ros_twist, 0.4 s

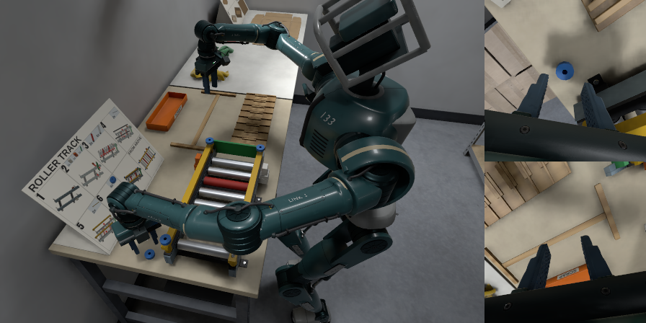R 452 -344 230, -1 0 -100, 47 88 0, 42. L 611 226 67, -2 0 -100, -84 -54 1, 45. Base. Camera 338 681 843, 0 -71 -70, -100 0 0

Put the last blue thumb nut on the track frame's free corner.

right_twist: {linear: {x: 0.000, y: 0.000, z: 0.000}, angular: {x: 0.00, y: 0.00, z: 0.00}}
right_gripper: {position: 0.042}
left_twist: {linear: {x: 0.000, y: 0.000, z: -0.018}, angular: {x: 0.00, y: -0.01, z: -0.01}}
left_gripper: {position: 0.045}
cmd_vel: {linear: {x: 0.000, y: 0.000}, angular: {z: 0.000}}
